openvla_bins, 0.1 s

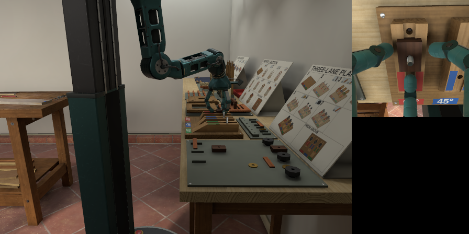R 198 -34 1106, 3 97 26, -54 23 -81, 51, tips 0 -34 153, 31 18 152, -28 16 152. Base. Camera 321, -1 -96 -26

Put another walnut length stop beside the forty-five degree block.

128 126 127 128 128 128 88 128 128 128 128 128 128 128 128 128 128 128 128
